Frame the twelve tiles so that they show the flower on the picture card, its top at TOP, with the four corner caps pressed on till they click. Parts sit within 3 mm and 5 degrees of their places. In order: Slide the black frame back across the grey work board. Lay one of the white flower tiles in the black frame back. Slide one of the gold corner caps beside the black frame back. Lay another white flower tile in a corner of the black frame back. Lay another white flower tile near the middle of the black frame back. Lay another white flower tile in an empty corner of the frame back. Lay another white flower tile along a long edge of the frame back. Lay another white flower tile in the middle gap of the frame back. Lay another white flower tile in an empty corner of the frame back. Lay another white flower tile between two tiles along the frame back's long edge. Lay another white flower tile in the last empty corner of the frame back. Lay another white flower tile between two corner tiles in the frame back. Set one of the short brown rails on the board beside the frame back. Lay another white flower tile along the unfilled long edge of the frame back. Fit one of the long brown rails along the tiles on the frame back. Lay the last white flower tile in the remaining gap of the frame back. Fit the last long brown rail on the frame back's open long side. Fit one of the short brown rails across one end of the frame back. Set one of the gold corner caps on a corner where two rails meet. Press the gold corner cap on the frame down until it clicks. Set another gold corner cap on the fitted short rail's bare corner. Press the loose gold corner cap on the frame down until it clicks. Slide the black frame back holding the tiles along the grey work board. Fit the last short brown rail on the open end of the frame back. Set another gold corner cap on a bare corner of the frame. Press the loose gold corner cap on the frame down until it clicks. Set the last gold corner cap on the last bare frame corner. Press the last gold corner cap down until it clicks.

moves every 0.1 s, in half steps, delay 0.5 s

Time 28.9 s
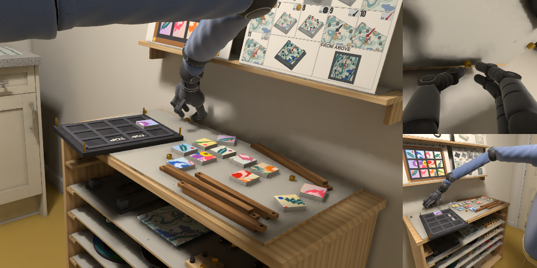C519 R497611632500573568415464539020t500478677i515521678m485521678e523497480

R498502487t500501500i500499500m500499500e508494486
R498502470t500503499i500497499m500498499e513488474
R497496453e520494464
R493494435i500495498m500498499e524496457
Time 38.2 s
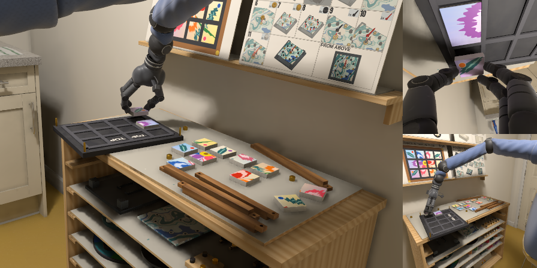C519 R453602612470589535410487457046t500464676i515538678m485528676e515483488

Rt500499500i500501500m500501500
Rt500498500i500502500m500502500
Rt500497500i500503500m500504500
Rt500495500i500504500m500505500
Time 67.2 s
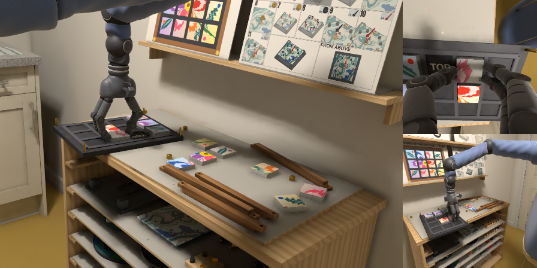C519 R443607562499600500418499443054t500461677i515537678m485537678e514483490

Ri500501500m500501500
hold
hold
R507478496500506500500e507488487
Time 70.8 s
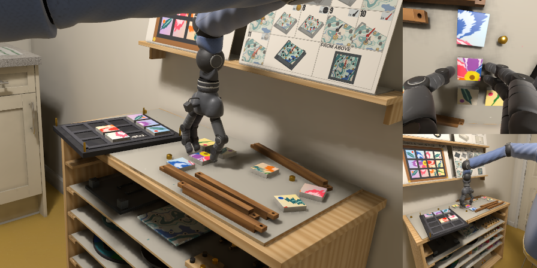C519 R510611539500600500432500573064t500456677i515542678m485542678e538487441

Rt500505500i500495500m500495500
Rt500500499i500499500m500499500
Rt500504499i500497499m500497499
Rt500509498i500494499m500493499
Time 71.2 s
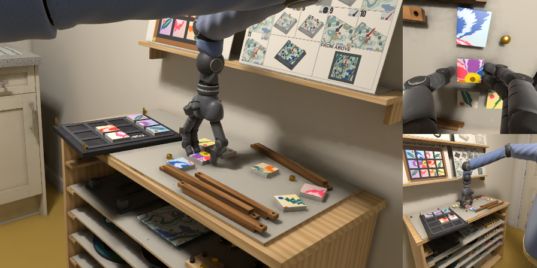C519 R510612539501600501432500573061t500458677i515541678m485541678e538488441

Rt500513498i500491498m500491498
hold
Rt500512497i500491498m500490498
Ri500490498
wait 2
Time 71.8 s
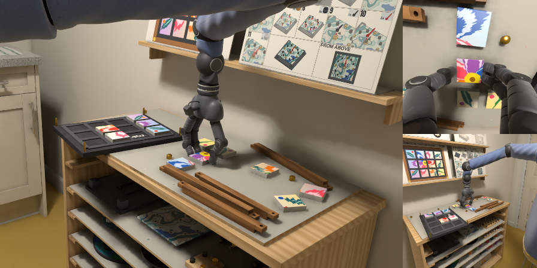C519 R510612539501600501432500573053t500462676i515537678m485537678e538488441

R496466502
R492440503500494500500e496468496
R479448510499476499500
R467472524499458499500
R457490534499444499500
R453496535499438499500e482486551
R450496535499434499500e479484554
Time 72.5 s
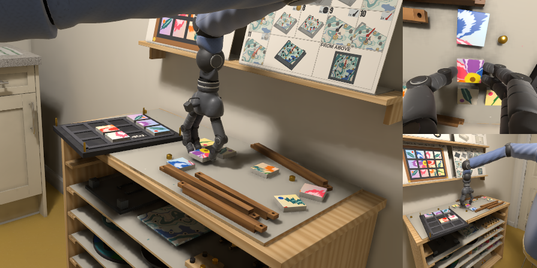C519 R509606539500600501431500572053t500462676i515537678m485537678e537484440

R450494535499434501500e479486552
R451496534499436501500e479488549
R451496534500436500500e476490552
R450496535500434500500e475490553
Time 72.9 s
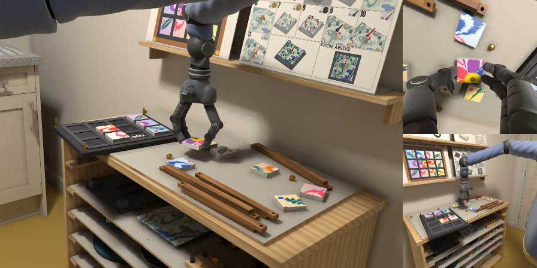C519 R501603545501600500408501539053t500462676i515537678m485537678e534480450

R452498537500434500500e472488553
R452498537499436501500
R450496535499436501500
R450494535500434500500
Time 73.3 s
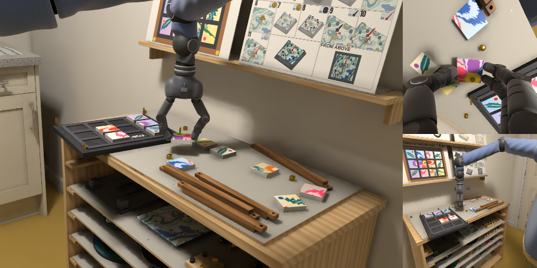C519 R490602553501600499401501490053t500462676i515537678m485537678e528476462

R450496535500434500500
R450496535499436501500e460484553
R452496537499436501500
R452496537499434501500
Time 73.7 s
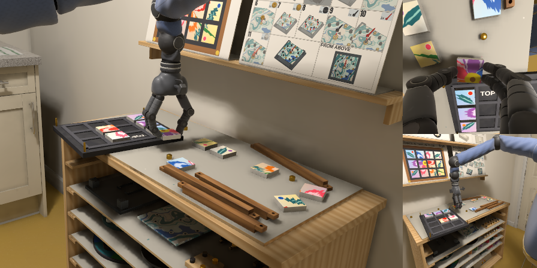C519 R480602562501600498418500443053t500462676i515537678m485537678e521473474

R451498534499434501500
R451496534499436501500
R450496535499436501500e452480548
R450496535499436501500e449480548
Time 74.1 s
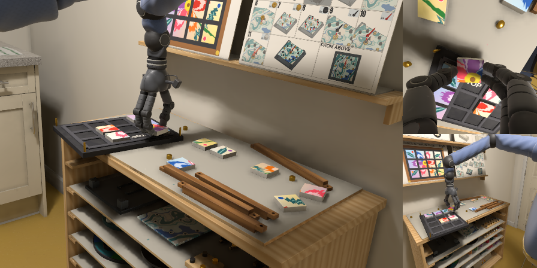C519 R469602570502600498456499410053t500462676i515537678m485537678e513468485

R452496537499436501500
R457498531499442501500
R463498525500452503500
R474496519501464501500
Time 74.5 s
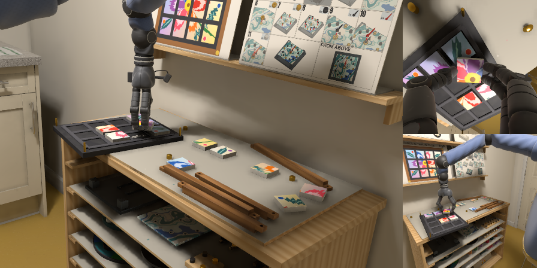C519 R459602578502600497506496400053t500462676i515537678m485537678e503465496

R482496510500476500500
R489496506500488500500
hold
hold
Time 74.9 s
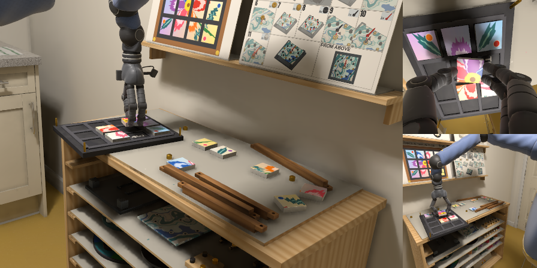C519 R450602585503600496548495412053t500462676i515537678m485537678e493462504

hold
R496498499500500500500
hold
hold
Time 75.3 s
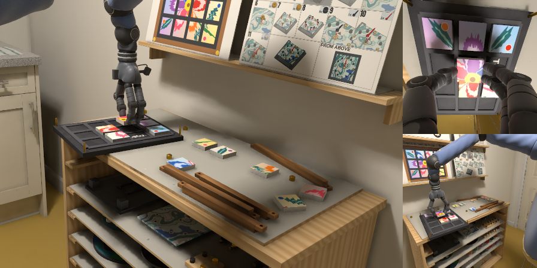C519 R448602587503600496558495418053t500462676i515537678m485537678e490461506

hold
R497506500496500499500
R497514500493500496500
R497516500
R499516499
R499512499
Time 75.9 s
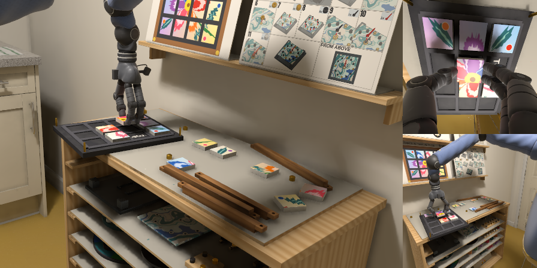C519 R447602587503600496558495418053t500462676i515537678m485537678e490461506

R499508499t500509499i500493499m500493499
Rt500503500i500498500m500497500
Rt500499500i500501500m500501500
Rt500498500i500502500m500502500
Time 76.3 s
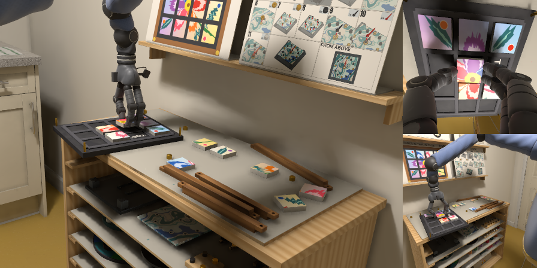C519 R447605587505600493557492419053t500462676i515537678m485537678e488463509

Rt500497500i500503500m500503500
hold
hold
hold
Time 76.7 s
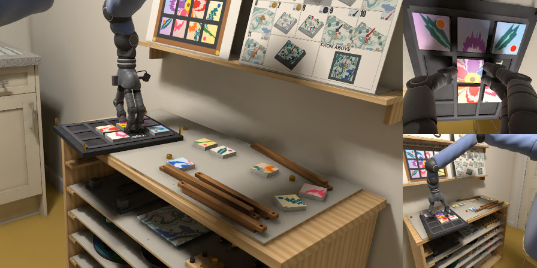C519 R448607587505600493558492419054t500461677i515538678m485538678e488464510

hold
hold
R504478498499506499500
R517460497500512500500t500498500i500502500m500502500
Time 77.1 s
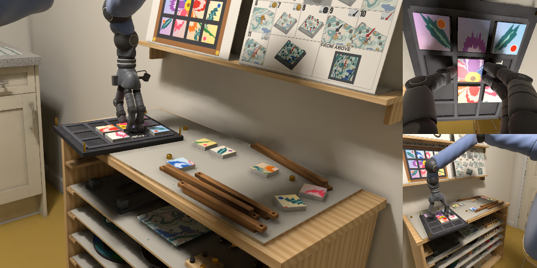C519 R447607587505600493558492419060t500458676i515541678m485540678e488464510

R541468489503526500500e527490471
R563488480504540498500t500498500m500502500
R581498475504552498500
R593500472504558498500t500499500i500501500m500501500
R595502469504560498500
R595502469503562497500e558526445
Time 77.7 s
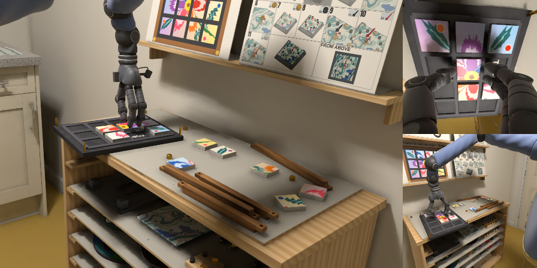C519 R450602586504600493552492415061t500458676i515541678m485541678e491461506

R594500470504560498500e552522445
R595500472504560498500
R594502470503560500500
R593502472503558500500
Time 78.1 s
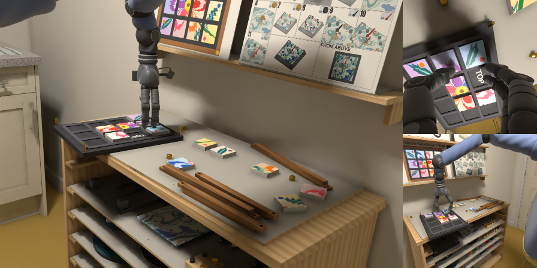C519 R470602581502600495513495401064t500456676i515542678m485542678e506465493

R580500474503550500500
R564500478501542499500e523516467
R543500486501530499500
R527502492501518499500
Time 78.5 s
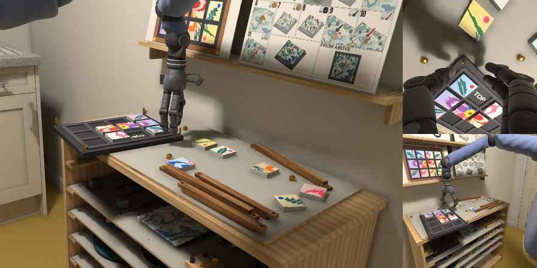C519 R491603574501600498467498406064t500456676i515543678m485543678e517470479

R514502494500510500500
hold
R500496500
R497496500
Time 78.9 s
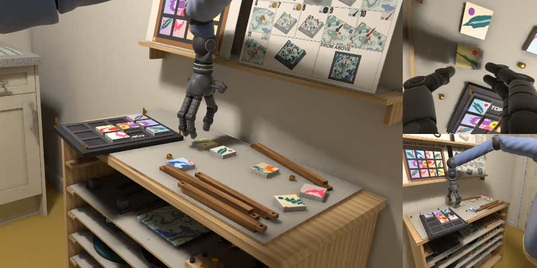C519 R509604569500600499435499424064t500456676i515543678m485543678e524474470

hold
hold
hold
R497510497501500499500
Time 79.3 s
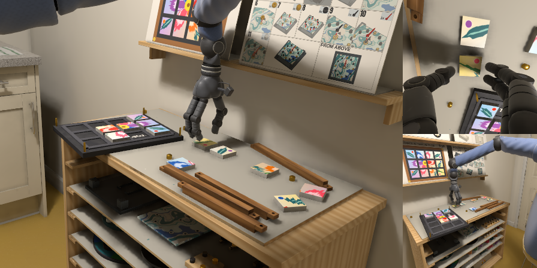C519 R512604568499600500430499428064t500456676i515543678m485543678e525475469

R496524496503502497500
R496528499
R497522500i500499500m500499500
R497514500t500504500i500497500m500497500
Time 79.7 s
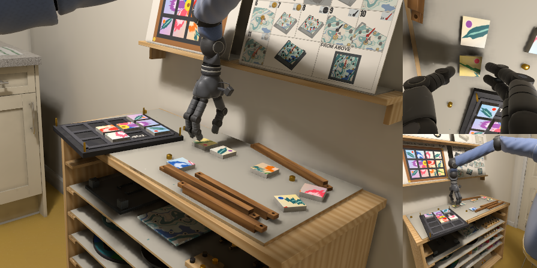C519 R512604568500600500430499428064t500456676i515543678m485543678e525475469

R497508500t500501500i500499500m500499500
Rt500503500i500498500m500497500
Rt500499500i500501500m500501500
R497498497t500504500i500496500m500496500
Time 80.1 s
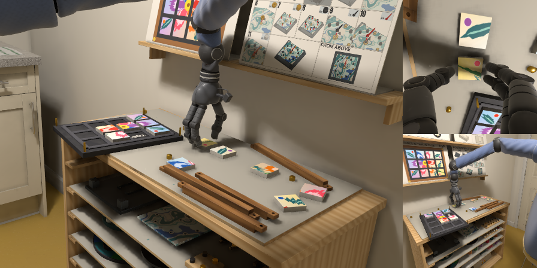C519 R511610568501600501430501429064t500456676i515543678m485543678e525478469

Rt500505500i500495500m500495500
hold
Rt500499500i500495500m500499500
Rt500504499i500497499m500497499
Rt500509498i500494499m500493499
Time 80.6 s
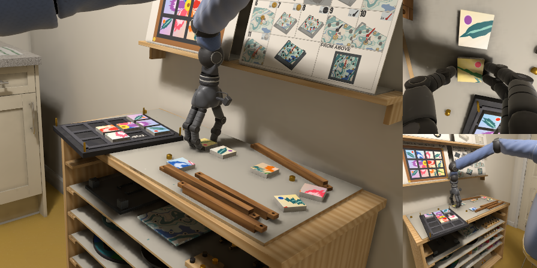C519 R511612568501600501430501429060t500458676i515541678m485541678e526479469

Rt500514497i500492498m500491498
hold
Ri500491498m500491498
Rm500490498
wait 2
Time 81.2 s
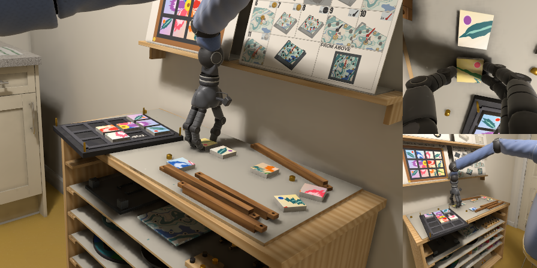C519 R511612568501600501430501429053t500462676i515537678m485537678e526479469

R496466499
R488440492e498468487
R461446466500498500500e505468472
R429472441500494500500e510482466
R415488450500478500500
R409494471499460501500
R414498495497446500500
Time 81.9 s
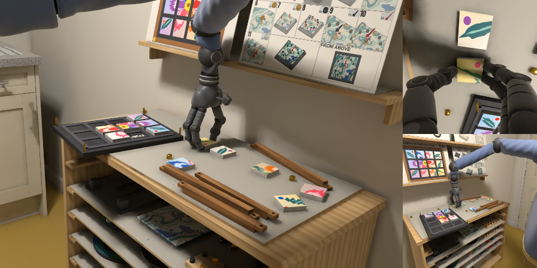C519 R511607568501600501430501429053t500462676i515537678m485537678e525475467

R423498512499438499500
R428498518500436500500e472482545
R431496517500436500500
R430496516500434500500
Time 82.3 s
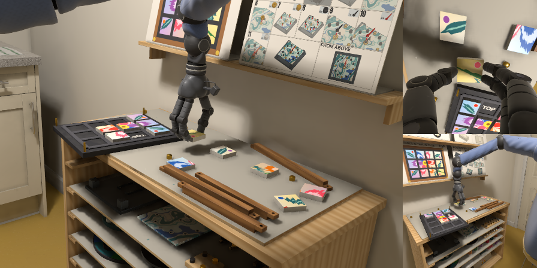C519 R496602558501600502439502421053t500462676i515537678m485537678e526471463

R430498516499434499500
R430496519500436497500
R427496519501436499500e462482546
R428496518500436500500e460482545
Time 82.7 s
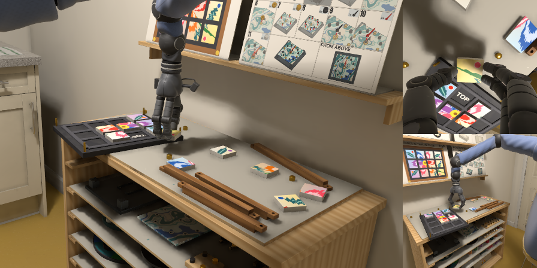C519 R480602560502600501482501402053t500462676i515537678m485537678e520466473

R431496517500436500500e460486545
R430498519500436500500e457486545
R430498516499436499500
R430496516499436499500
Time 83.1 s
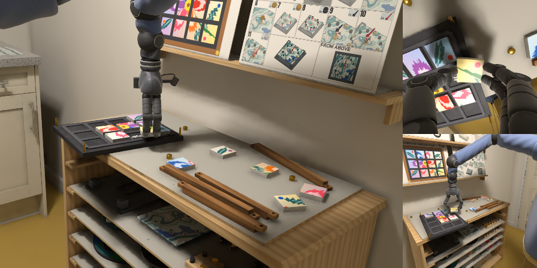C519 R464602564503600502532501405053t500462676i515537678m485537678e511462484

R430494519501436499500
R428496518501434499500
R428498518499434499500
R430498519499436499500e439484544
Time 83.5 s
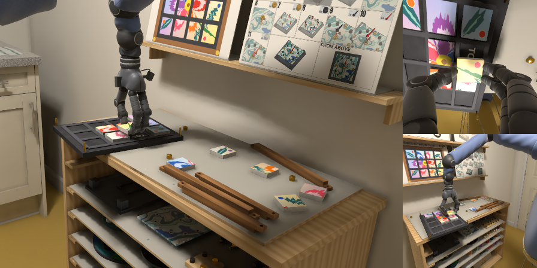C519 R449602568503600502573499432053t500462676i515537678m485537678e501458494

R430498519499436499500
R430496516499436499500
R433496516500438497500
R440496514500444497500
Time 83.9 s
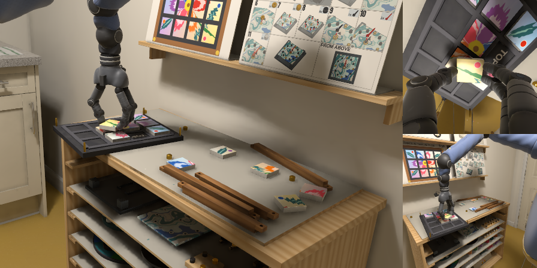C519 R434602572503600503597497476053t500462676i515537678m485537678e489454504

R449498513499452499500
R463498510500466500500
R473498505500478500500
R487498502500490500500
